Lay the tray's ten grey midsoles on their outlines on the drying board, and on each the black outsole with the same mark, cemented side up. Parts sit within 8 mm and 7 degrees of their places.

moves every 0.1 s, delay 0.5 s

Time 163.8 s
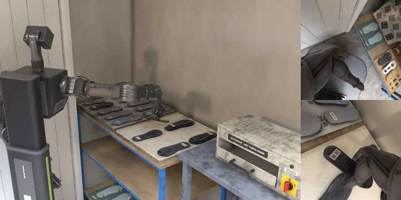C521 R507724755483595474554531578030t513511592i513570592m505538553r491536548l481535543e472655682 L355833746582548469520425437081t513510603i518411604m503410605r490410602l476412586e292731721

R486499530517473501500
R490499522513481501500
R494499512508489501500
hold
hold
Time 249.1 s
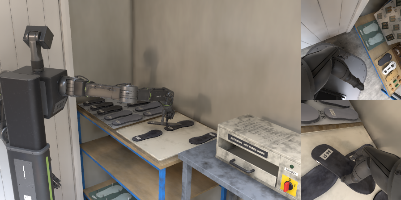C521 R521724745483596478536527589037t513506605i512573606m505538553r492535547l482535543e472656680 L354833746582548470521425437081t513510603i518411604m503410605r490410602l476412586e292731721

R495499518513481501500
R497498510509489501500
hold
hold
R499499500500499500500
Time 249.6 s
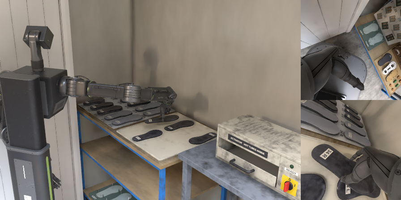C521 R518724759493599490488509599037t513506605i512573606m505538553r492536547l482535543e475659691 L354833746582548470521425437081t513510603i518411604m503410605r490410602l476412586e292731721

hold
hold
hold
B499497503
B495488513
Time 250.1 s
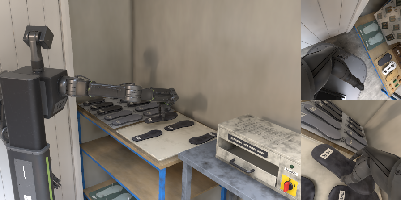C521 R517724765493600501471497596037t513506605i512573606m505538553r492536547l482535543e476661696 L354833746582548470521425437081t513510603i518411604m503410605r490410602l476412586e292731721

B490476526
B486463539
B483453549
B481447556
B480445558
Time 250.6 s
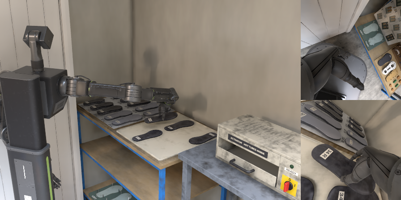C521 R517724765493600501470497595037t513506605i512573606m505538553r492536547l482535543e476661697 L354833745582548470521425437081t513510603i518411604m503410605r490410602l476412586e292731720

B481446557
B483451552
B485460544
B488470532
B493483518
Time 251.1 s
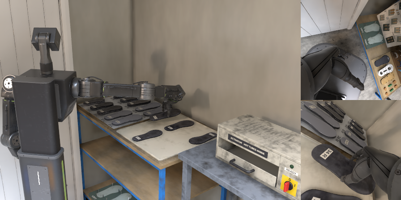C521 R525724779492600500455497589037t513506605i512573606m505538553r492536547l482535543e494661704 L368833732586548484531425442081t513510603i518411604m503410605r490410602l476412586e308731700

hold
hold
R497498500
hold
hold
